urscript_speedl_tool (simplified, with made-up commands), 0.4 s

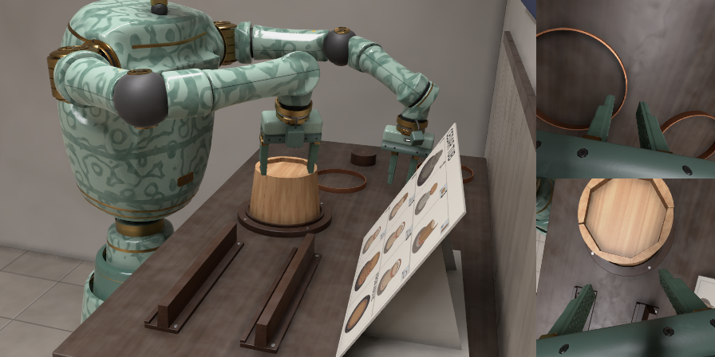R 45 433 1183, -5 96 28, 99 0 17, 85. L 315 528 1365, -10 100 2, -95 -10 28, 30. Base. Camera 586, 1 36 93, 100 -2 0

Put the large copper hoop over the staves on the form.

right: speedl(in_tool([-0.009, -0.005, 0.009, -0.14, 0.06, 0.37]), a=5)
right: rq_move(59)
left: speedl(in_tool([0.000, 0.000, 0.000, 0.00, 0.00, 0.00]), a=5)
left: rq_move(185)
set_base([0.000, 0.000, 0.000])
